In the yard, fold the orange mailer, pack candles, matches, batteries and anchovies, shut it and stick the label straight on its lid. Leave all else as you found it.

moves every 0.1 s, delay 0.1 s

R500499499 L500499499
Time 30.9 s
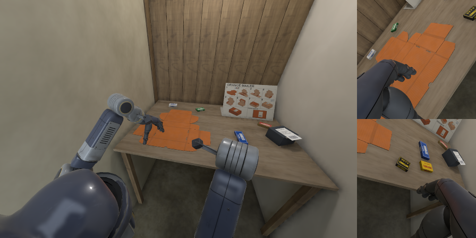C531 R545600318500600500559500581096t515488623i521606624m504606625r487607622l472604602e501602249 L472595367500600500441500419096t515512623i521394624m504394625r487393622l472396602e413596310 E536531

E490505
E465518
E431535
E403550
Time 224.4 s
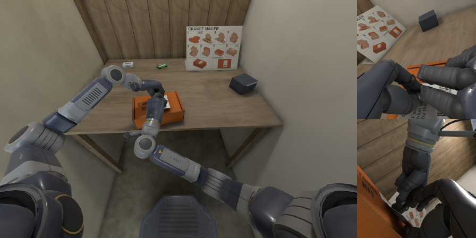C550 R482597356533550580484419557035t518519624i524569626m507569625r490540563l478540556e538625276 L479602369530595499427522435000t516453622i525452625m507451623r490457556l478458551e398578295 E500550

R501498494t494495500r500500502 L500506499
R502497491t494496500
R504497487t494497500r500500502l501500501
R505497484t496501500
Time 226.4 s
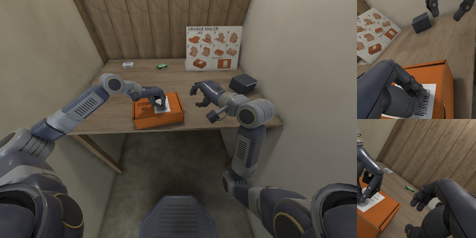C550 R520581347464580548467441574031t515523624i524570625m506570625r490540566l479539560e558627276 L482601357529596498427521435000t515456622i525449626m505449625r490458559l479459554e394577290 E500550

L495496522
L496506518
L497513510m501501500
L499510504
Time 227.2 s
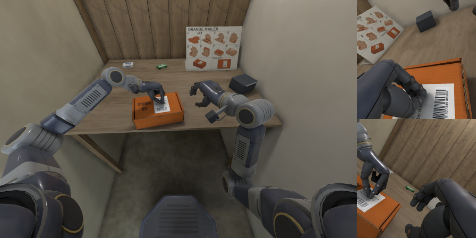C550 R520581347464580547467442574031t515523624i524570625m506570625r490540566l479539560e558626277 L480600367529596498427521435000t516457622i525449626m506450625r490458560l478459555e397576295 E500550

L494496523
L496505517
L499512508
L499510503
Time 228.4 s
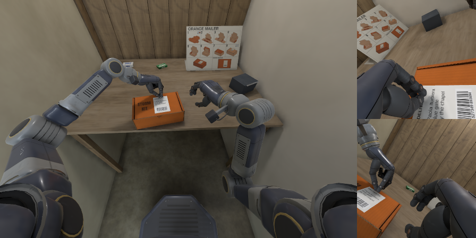C550 R520581347464580547467441574031t515523624i524570625m506570625r490540566l479539560e558626277 L478599374529596498427521435000t516457622i525449626m506450625r490458560l478459555e400574298 E500550

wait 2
Li500501499m500501499
hold
L500500499
Li499501500
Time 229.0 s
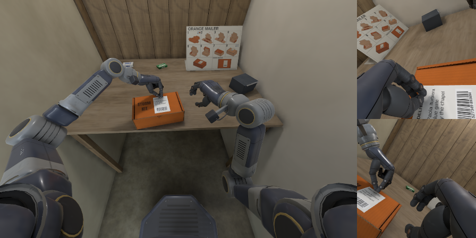C550 R520581347464580547467441574031t515523624i524570625m506570625r490540566l479539560e558626277 L478599374529596498427521435000t516457622i525449625m506450625r490458560l478459555e400574298 E500550

hold
L500494498t501502500i500499500m500498500
L501484497t500514502i501488502m501487502r500500502l501501502
L499478496500499500500t500526502i501478502m501475502r500501505l501501504
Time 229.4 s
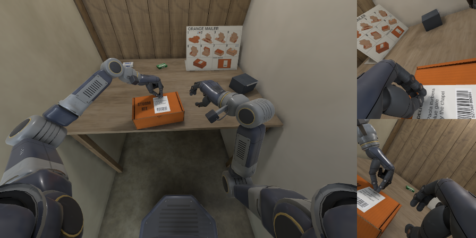C550 R520581347464580547467441574031t515523624i524570625m506570625r490540566l479539560e558626276 L478596374529596498427521435000t516460623i525446626m506446625r490459561l478460555e400573298 E500550

L495479493500498500500t500528501i500475500m500473500
L488481489501496499500t500518500i498484499m500482499r500501503l500501502
L481481486502494499500i499490498r500500502l500500501
L472482482502491498500r500500501l500500501e476495474
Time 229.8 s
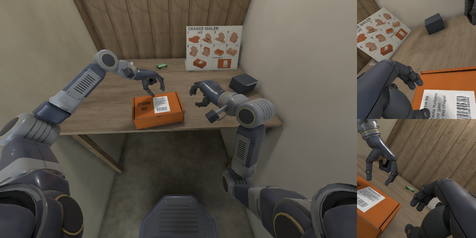C550 R520581347464580547467441574031t515523624i524570625m506570625r490540566l479539560e558626276 L474588371530595500430522432049t516486624i524423627m506421626r490460565l479461559e395570294 E500550

L464483478502488498500t499500500i499498499
L456485474503486497500
L450485470504484497500e472505448
L444487466504482497500e474507438
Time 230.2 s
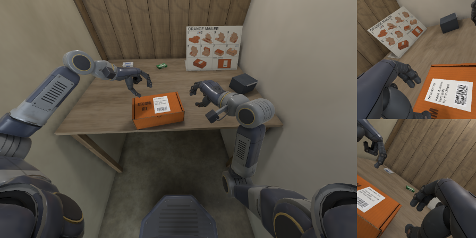C550 R520581347464580547467441574031t515523624i524570625m506570625r490540566l479539560e558626276 L457581362533594511445528421052t515487624i523420625m506420626r490460566l478461560e382571274 E500550

L438488463504480498500e480509432
L450491470504484498500e489509445
L476496485
L496500497500499500500
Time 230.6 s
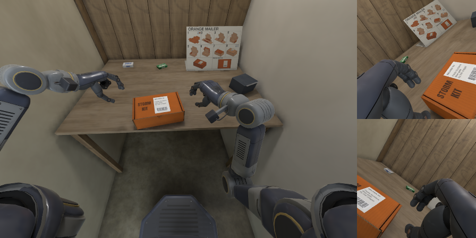C550 R520581348464580548467441574031t515523624i524570625m506570625r490540566l479539560e558626277 L435577349531592525468535412052t515487624i523420625m506420625r490460566l478461560e377574253 E500550

hold
hold
hold
hold
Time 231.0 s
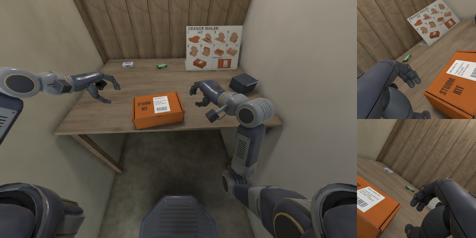C550 R520581348464580547467441574031t515523624i524570625m506570625r490540566l479539560e558626277 L434577349531592524467534412052t515487624i523420625m506420625r490460566l478461560e377574252 E500550

hold
L501499500
hold
hold
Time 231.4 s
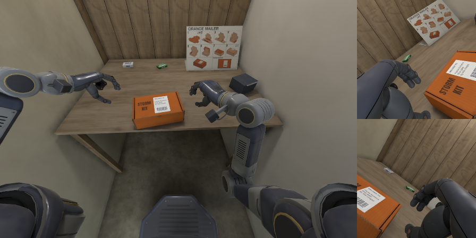C550 R520581348464580547467441574031t515523624i524570625m506570625r490540566l479539560e558626277 L434577349531592524467534412052t515487624i523420625m506420625r490460566l478461560e377574253 E500550

hold
hold
hold
hold
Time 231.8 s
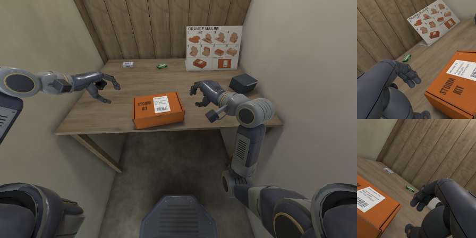C550 R520581348464580547467441574031t515523624i524570625m506570625r490540566l479539560e558626277 L434577349531592524467534412052t515487624i523420625m506420625r490460566l478461560e377574253 E500550

hold
hold
hold
hold
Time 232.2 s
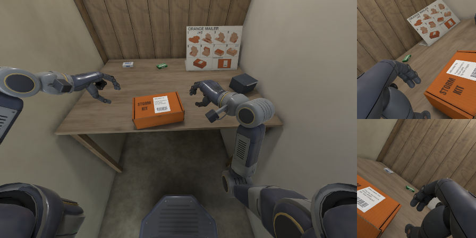C550 R520581348464580547467441574031t515523624i524570625m506570625r490540566l479539560e558626277 L434577349531592524467534412052t515487624i523420625m506420625r490460566l478461560e377574253 E500550

done
